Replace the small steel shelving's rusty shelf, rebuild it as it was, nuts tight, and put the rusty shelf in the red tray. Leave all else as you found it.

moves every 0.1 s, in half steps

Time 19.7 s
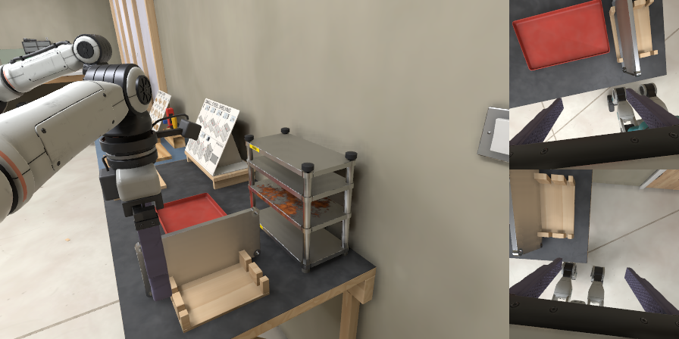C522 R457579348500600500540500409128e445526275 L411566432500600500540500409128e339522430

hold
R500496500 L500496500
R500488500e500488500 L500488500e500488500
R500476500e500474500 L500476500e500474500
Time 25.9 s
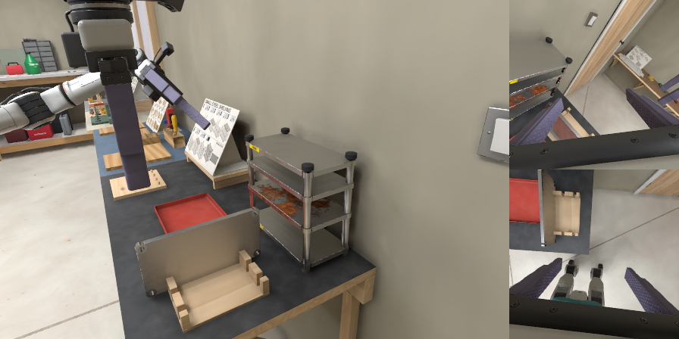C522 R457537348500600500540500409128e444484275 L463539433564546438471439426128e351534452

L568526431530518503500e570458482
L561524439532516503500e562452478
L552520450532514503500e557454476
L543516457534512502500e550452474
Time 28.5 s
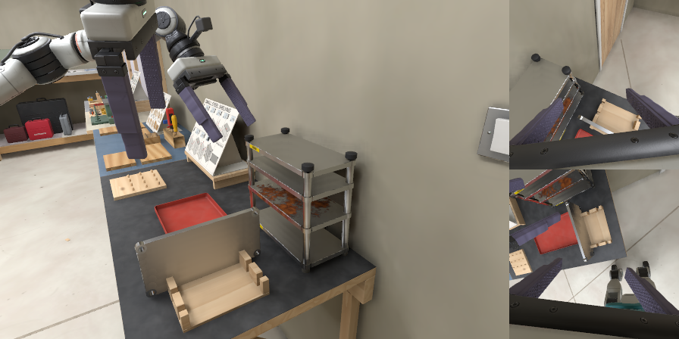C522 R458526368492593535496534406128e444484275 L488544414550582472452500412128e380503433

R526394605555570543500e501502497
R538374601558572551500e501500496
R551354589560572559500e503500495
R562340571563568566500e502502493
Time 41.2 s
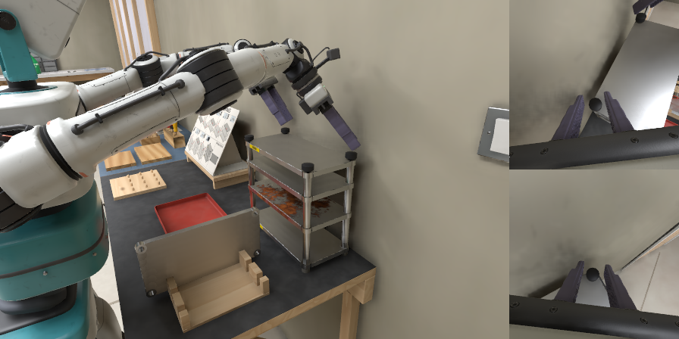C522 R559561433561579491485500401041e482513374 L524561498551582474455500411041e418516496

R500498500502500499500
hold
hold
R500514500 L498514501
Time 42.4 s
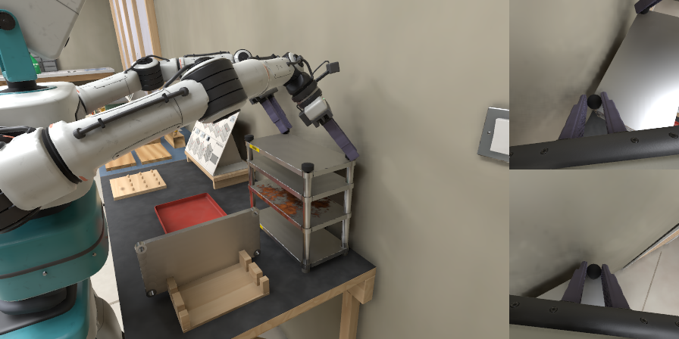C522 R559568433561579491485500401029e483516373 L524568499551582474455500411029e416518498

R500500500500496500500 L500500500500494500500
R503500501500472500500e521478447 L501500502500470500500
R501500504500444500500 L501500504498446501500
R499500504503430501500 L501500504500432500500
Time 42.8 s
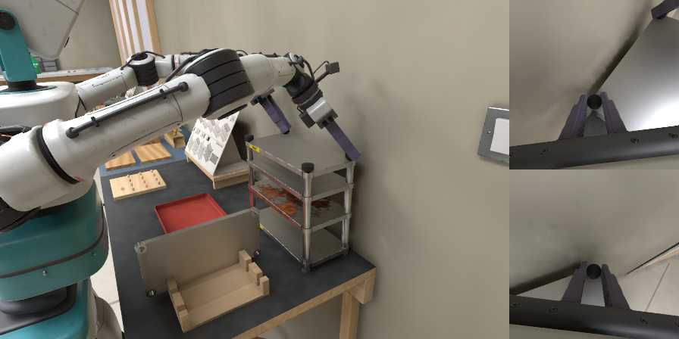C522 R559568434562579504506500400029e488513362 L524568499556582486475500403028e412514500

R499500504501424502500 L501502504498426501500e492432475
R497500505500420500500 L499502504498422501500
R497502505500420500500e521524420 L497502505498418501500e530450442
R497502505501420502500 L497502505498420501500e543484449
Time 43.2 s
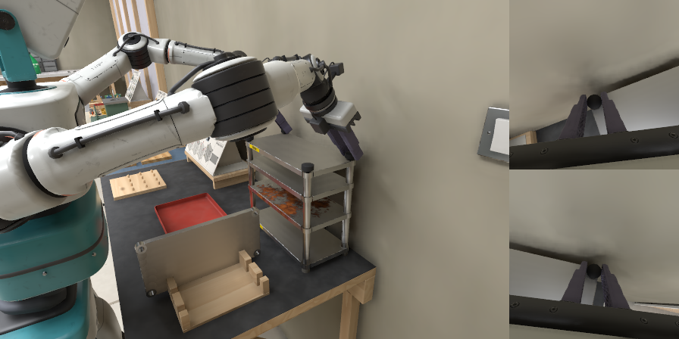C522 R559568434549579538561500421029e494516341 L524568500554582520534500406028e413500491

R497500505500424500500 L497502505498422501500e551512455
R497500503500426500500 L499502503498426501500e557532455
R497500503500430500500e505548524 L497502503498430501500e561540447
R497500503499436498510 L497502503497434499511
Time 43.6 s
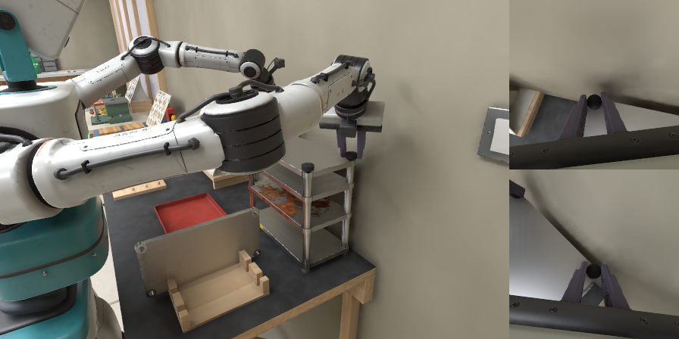C522 R558568435520579558594501467029e496525340 L523568501535582546579501439028e425505480

R496500501499458498500 L498502501497456499500
R498500501502484499500
hold
R502500499499502498500 L500500500500502500500
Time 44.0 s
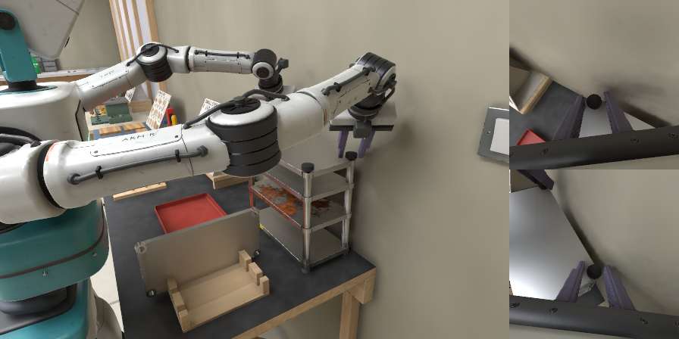C522 R558568435509579561599501485039e495527346 L523569501526582551589500455039e431509474

R504500499497524499500 L502498499500522500500
R506500498500550500500 L504500499500550500500
R502500499500562500500 L501498497499564498500
R500500500500568500500 L501498497499570498500
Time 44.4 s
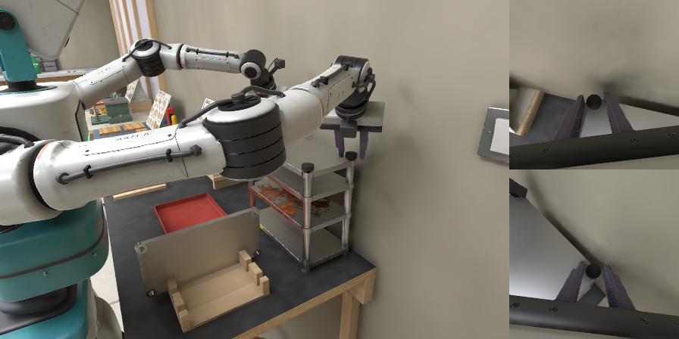C522 R558568435527579555590500456039e496525338 L523569501540582541571500430039e422506485

R504500499500574500500 L503500497498574501500e442508568
R505500496501576502500 L503502497498576501500
R503500497501578502500 L503500495500578500500
R503500495500582500500e479468582 L501500496500580500500e474560544
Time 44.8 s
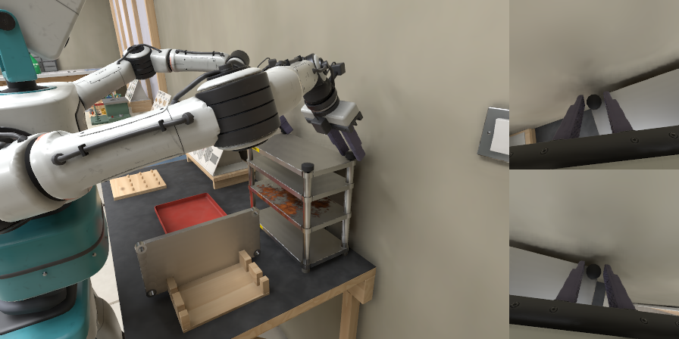C522 R559568434553579531551500414039e494517344 L524568500556582512521500402039e411511499

R503500495500580500500 L501500496500578500500e497578530
R503498495500576500500 L499502498500574500500e513574508
R501500496500572500461 L499504498500572500461
R499500496500552500500 L501500496501554497500
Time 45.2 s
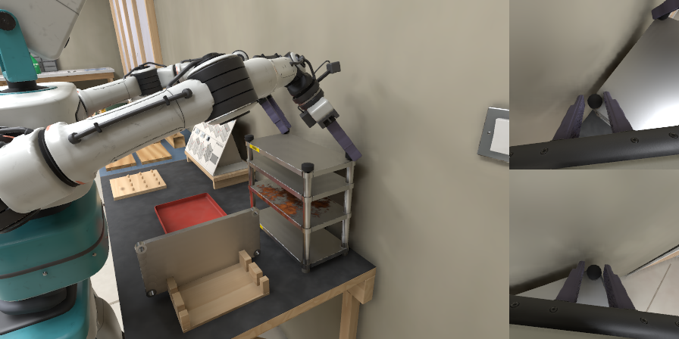C522 R560568433561579497495500400039e486516368 L524568499553582479465499406039e415525501

R497502499500522500500 L501500496501524497500
hold
R499500498
hold
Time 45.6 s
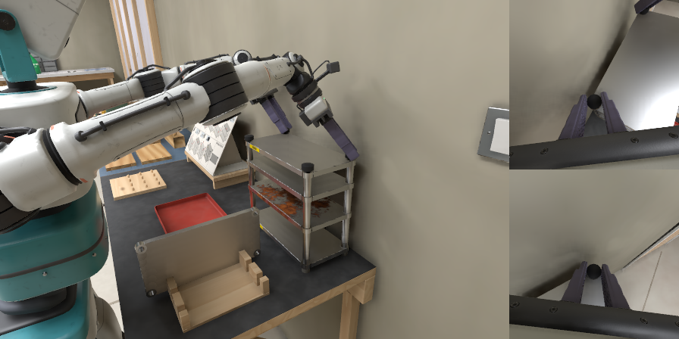C522 R559568433561579491485500401029e484517373 L524568499551582474455500411029e417526499

hold
R501500502500482500500 L501498502501482502500
R501500504500454500500 L501498504500454500500
R501500504500434500500e541480395 L501500504500434500500
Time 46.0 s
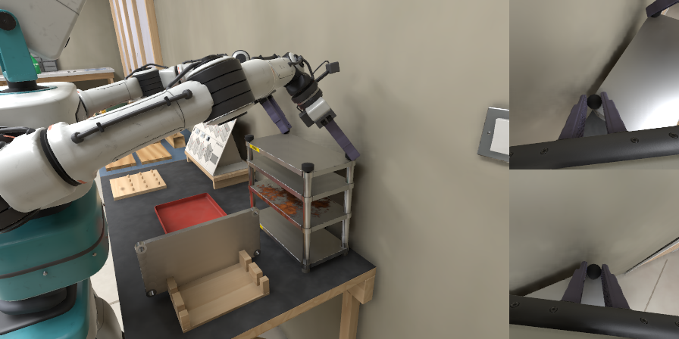C522 R559568434562579501501500400029e488515364 L524568499555582483471500404029e413525502

R499500504500426500500 L499500504500426500500
R499502504500424500500 L499500504500424500500
R497502505500420500500 L499500504498422501500
R497502505500420500500 L499500504498420501500e539462456
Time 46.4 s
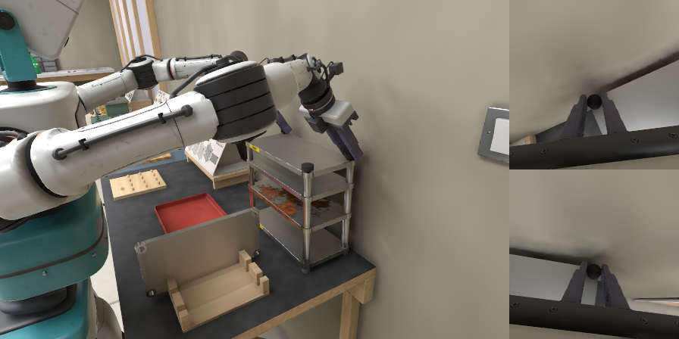C522 R559568435551579535556500417029e494517342 L524568500555582516528500404028e412517501

R497502503500422500500 L497500505500422500500
R497502503500424500500 L497500503500424500500
R497502503500430500500 L497500503498428501500
R497502503497434499500 L497500503498432501500
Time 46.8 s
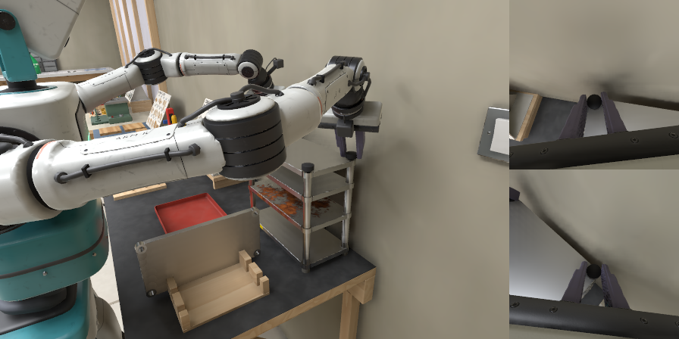C522 R558568435523579557592501461029e496526339 L523568501537582543576500435029e424513487

R496502501499446498511 L496500501500448500511
R498502501500474500500 L498500501500474500500
R498502501499494498500
R499498503499500498500
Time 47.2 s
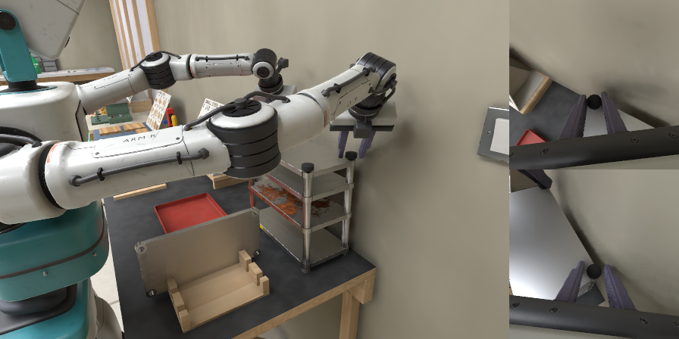C522 R557568435509579561599500485040e495528346 L523568501525582551590500456038e431515477

hold
R502500499
R504500499500514500500 L502500499500514500500e486488517
R504500499500540500500e504482451 L502500499500540500500
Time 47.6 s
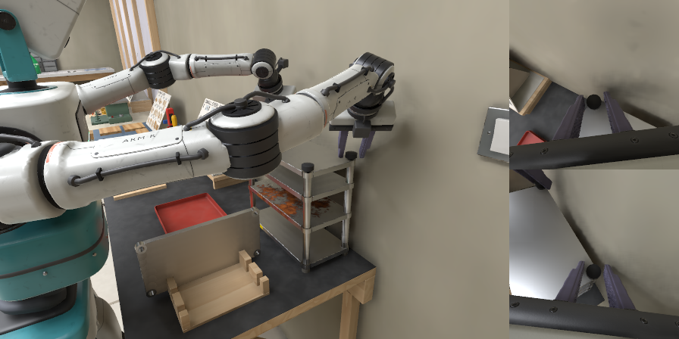C522 R558568435511579560598500481040e496528344 L523569501528582550587500451040e430514479

R502498499500558500500 L501498497500558500500
R501498497500566500500 L501500497499566498500
R504500499500572500500 L503500497499572498500
R504502499500574500500 L503500497498574501500e445516559
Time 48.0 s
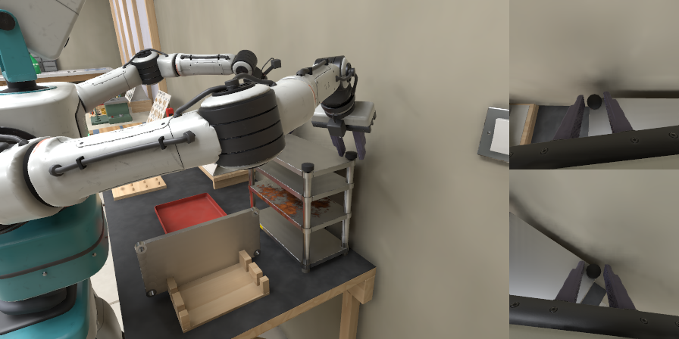C522 R559568435539579548577500437040e495520338 L523568500549582531554500416040e417514495

R501500497501576502500 L501500496498576501500
R503498495501578502500 L501500496500578500500
R503500495500578500500 L501502497500578500500
R503500495500576500500e468490600 L501502497500574500500
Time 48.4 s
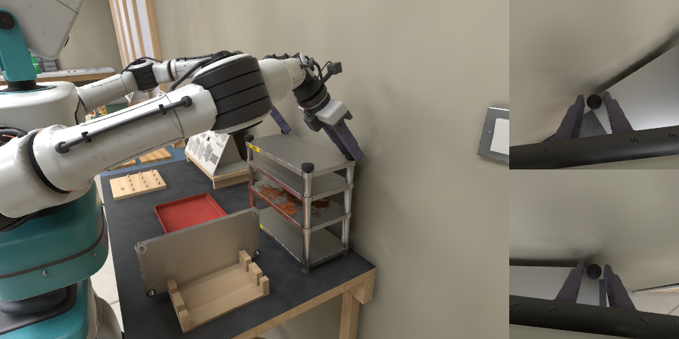C522 R559568434559579518530500405040e492514352 L524568499557582498498499400040e410521503

R503500495500572500500 L501500496502570499500
R501498496500564500460 L500500494502564499461
R497502497500538500500 L499500496500540500500
R497502499500512500500
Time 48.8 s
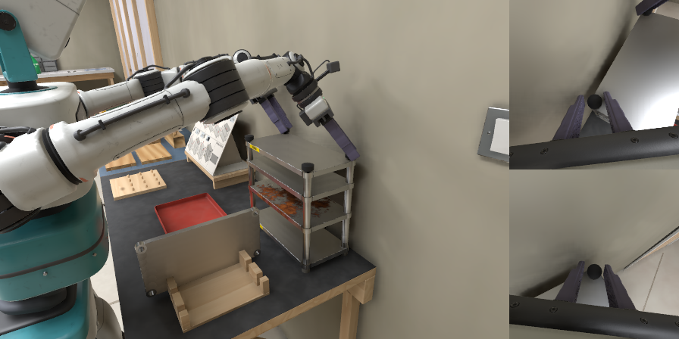C522 R559568433560579491486500401040e484517372 L524568499551582474456499410040e417526499

L499500498502502499500
L500500500
hold
R502498499500496500500 L501500502502494499500
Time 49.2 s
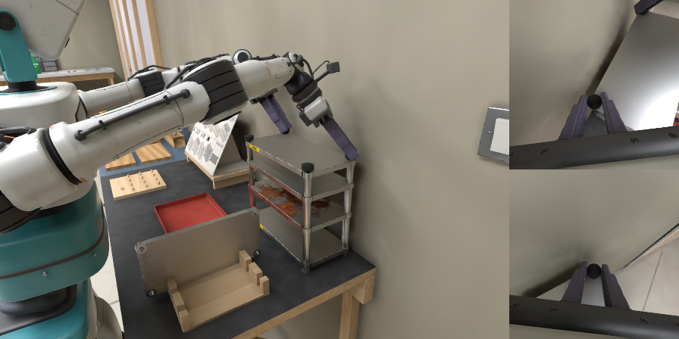C522 R559568433561579491485500401029e484517373 L523568499551582473455499411029e417526499

R503498501500472500500 L501500504502470499500e476486522
R501498504499444498500 L502500506500446500500
R499498504500430500500e538484392 L501500504502432499500
R499500504500424500500 L499500504503426501500
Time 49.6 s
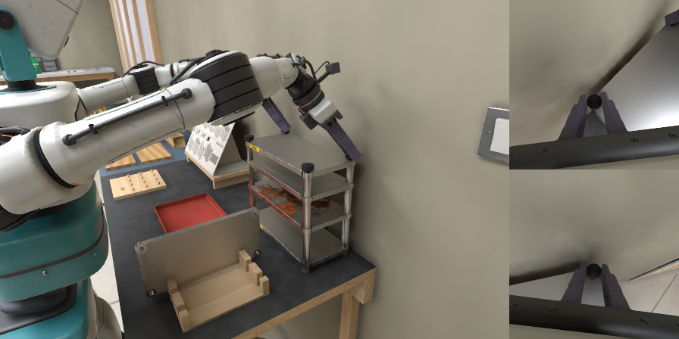C522 R559568434560579513520500402029e490514356 L524568499557582494489500401028e411522503

R497500505500420500500 L500500506501422502500e509456481
R497500505500418500500 L499502504498420501500
R497500505500420500500 L497502505500420500500e543462451
R497500503500424500500 L497502505500422500500
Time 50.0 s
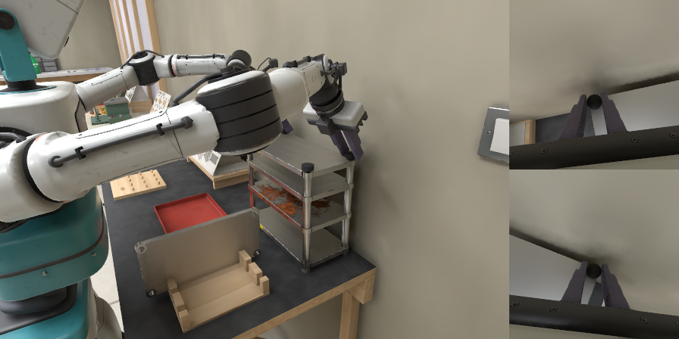C522 R559568435542579545573501431029e495519338 L524568500551582527547500412028e416513497

R497500503500426500500 L497502505498426501500
R497500503499430498500 L497502503498430501500
R497500503499436498511 L497502503500436500511
R499500503499458498500 L498502501500458500500
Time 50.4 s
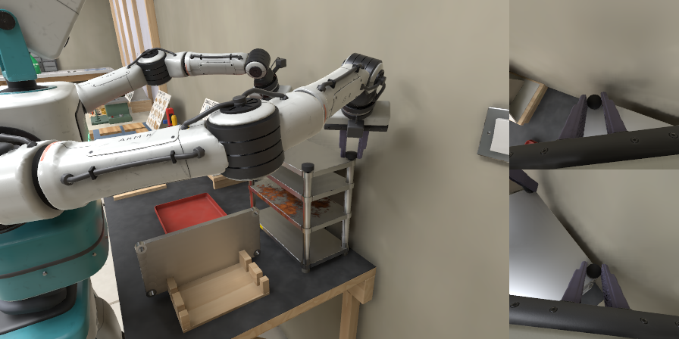C522 R558568435513579560598501478028e496527343 L523568501529582549586500449028e429513480

R499500503501484497500 L498502501500484500500
hold
R501500497500502500500 L502498499500504500500
R505500496498524501500 L504498499500524500500e478486530
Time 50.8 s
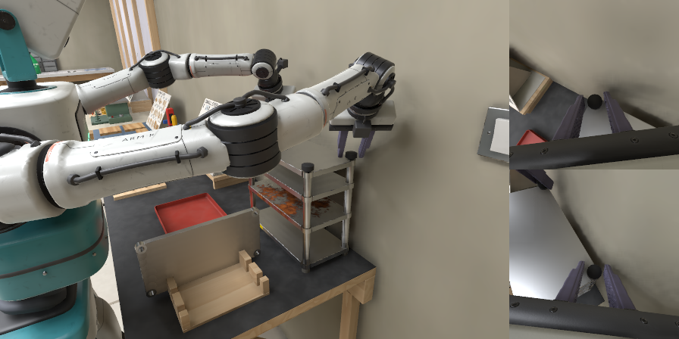C522 R558568435509579561599500485040e495528345 L523568501526582551589500455039e431514478

R506500498498550501500e504478451 L504500499500550500500
R502498499499562498500 L499500498498562501500
R502498499500568500500 L501498496497568499500
R503500497500574500500 L503500497497574499500
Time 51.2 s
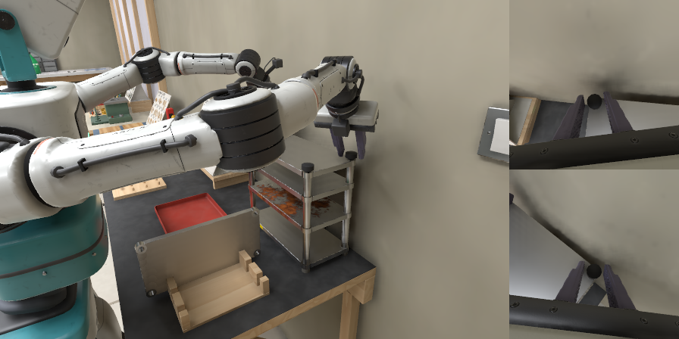C522 R559568435534579551583500444040e495522337 L523568500545582535561500421039e419512493

R503502497500576500500e485452534 L503502497500576500500e448520556
R503500497501578502500 L501500497500576500500
R503498497503580501500 L501500496500578500500
R503500495500578500500 L501500496500576500500
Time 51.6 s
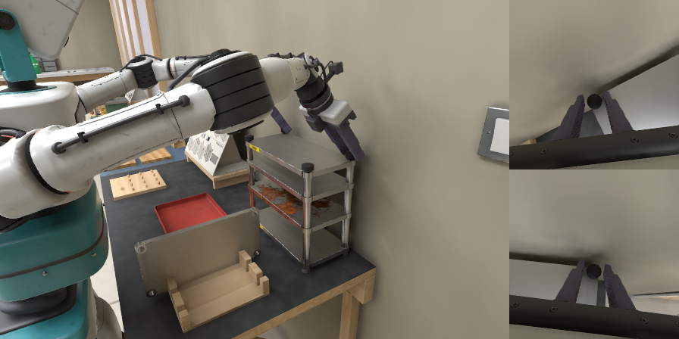C522 R559568434557579523537500407040e492513349 L524568500557582504507500400039e410519503

R503502495500572500500 L501500496500572500500
R501500496500570500500 L501500497502570499500
R499500496500556500500 L501502496502556499500
R496500499500526500500 L499502496500528500500
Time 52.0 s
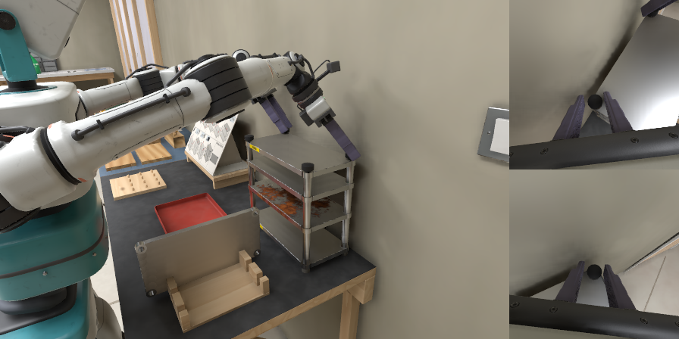C522 R559568433561579493488500401040e484516371 L524568499552582476458499409039e416526500

L499500498500508500500
R501498497499500498500
hold
hold
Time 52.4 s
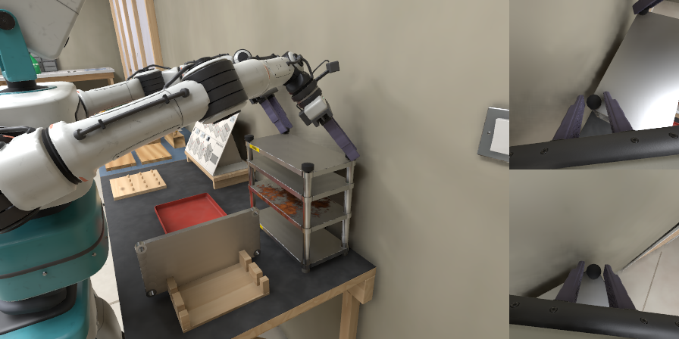C522 R559568433561579491485500401040e483517373 L524568499551582473455499411039e417526499

hold
R500500500500500500461 L500498500502500499461
hold
hold
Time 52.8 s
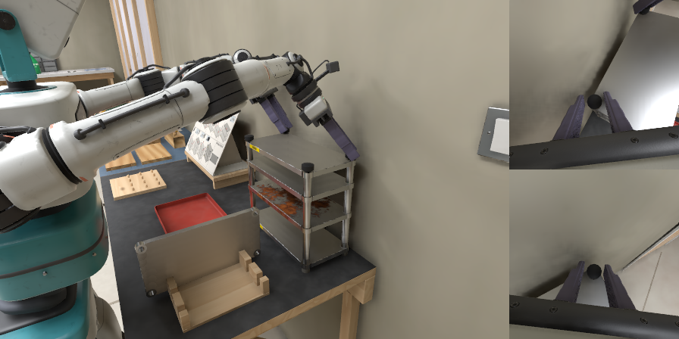C522 R559568433561579491485500401040e483517373 L524568499551582474455500411039e417526499

hold
hold
hold
R500500500500496500500 L500500500500496500500
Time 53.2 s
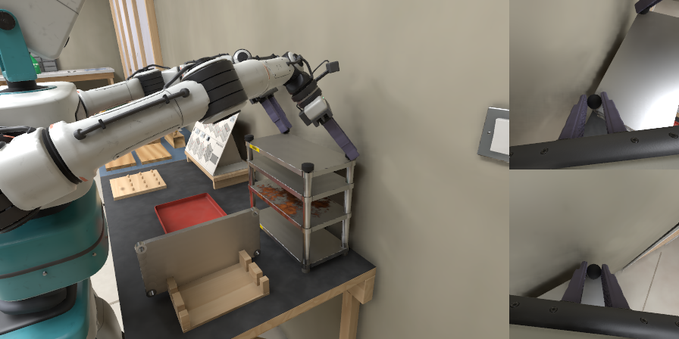C522 R559568433561579491485500401028e483517373 L524568499551582474455500411028e417526499

R501500502500474500500e521480452 L501500502500474500500
R501502504501446502500 L501500504498448501500
R501502504501432502500 L501500504500432500500
R499502504500426500500e532496396 L501502504498426501500
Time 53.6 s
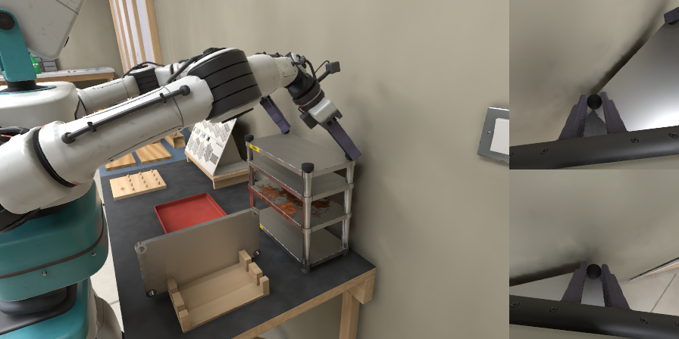C522 R559568434561579512519500402028e490513356 L524568499557582494488501401028e411523503

R497502505500422500500 L499502504498422501500
R497502505501420502500 L499502504498420501500
R497502505499420503500 L499502504498420501500
R497502503500424500500 L499502504498422501500
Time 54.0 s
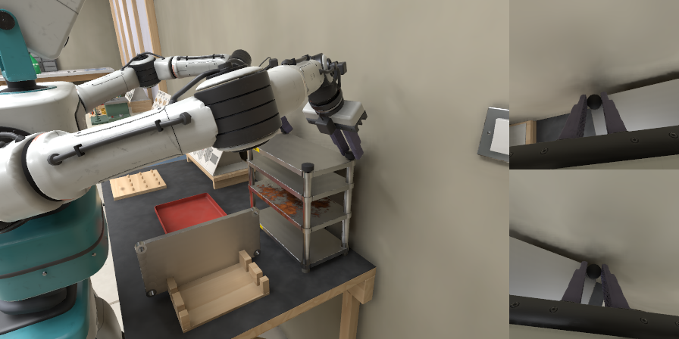C522 R559568435542579544572500430028e495518339 L524568500551582527546500411028e416515497

R497502503500426500500 L497502503498426501500
R497500503499430498500 L497502503497430499500
R497500503499434498511 L497502503499434498511
R498502501499454498500 L498502501500454500500
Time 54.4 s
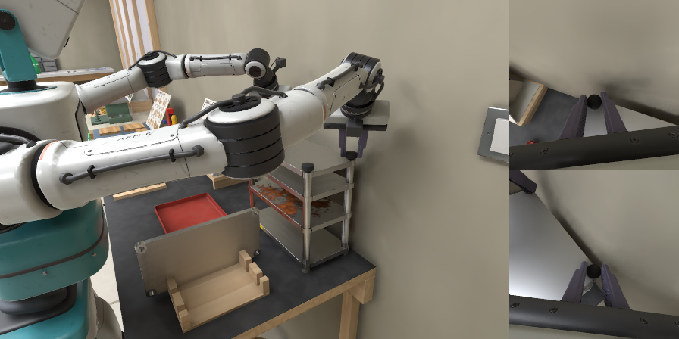C522 R558568435514579560597501477028e496527343 L523568501530582549585500448028e429515481

hold
R501500502499498498500
hold
R504498499500520500500 L502498499499520498500e478486530
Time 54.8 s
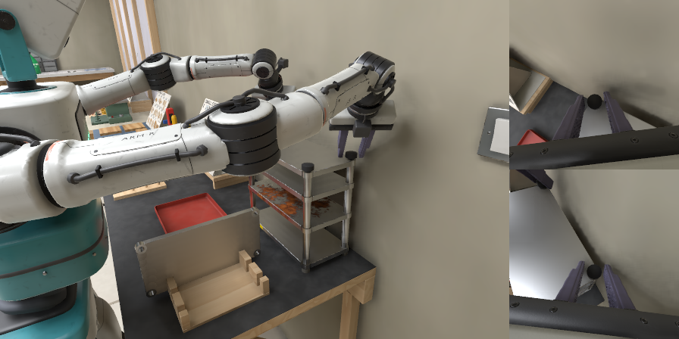C522 R558568435509579561599500485039e495527346 L523568501525582551589500455039e431516478

R506500498500548500500 L504498499499548498500
R502498499500562500500 L501500497500562500500
R500498500500568500500 L501498497498568501500
R503500497500574500500 L503500497498574501500e441512567
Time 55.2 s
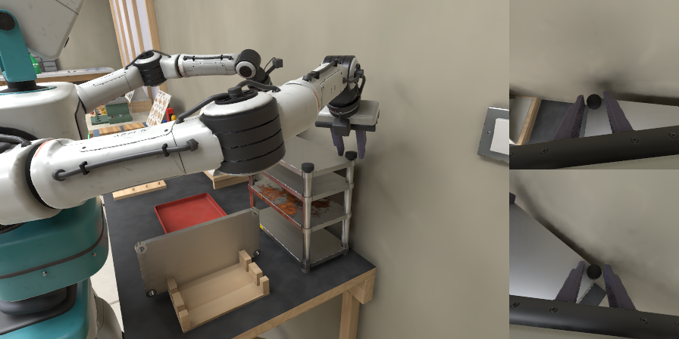C522 R558568435534579551584500445039e496523337 L523568500545582536562500422039e420515493

R503502497500576500500 L503502497500576500500
R503500497500576500500 L501502496500576500500
R503500495501578502500 L501500496498578501500
R503500495501578502500 L501500497500576500500
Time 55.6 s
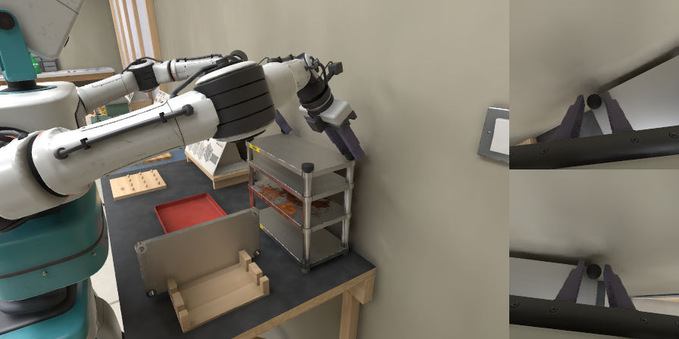C522 R559568434556579524539500408039e493516348 L524568499557582505508500400039e411521503

R503500495500574500500 L501500497499572498500
R501500496500570500500 L501500496500570500500
R499500496500558500461 L499502496502558499461
R497502499499530498500 L499502496502532499500
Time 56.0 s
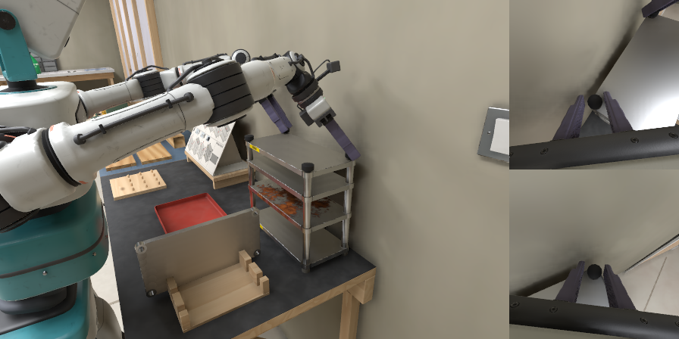C522 R559568433561579493488500401039e485517371 L524568499552582476459499409039e416527500

R499502498499508498500
hold
hold
hold
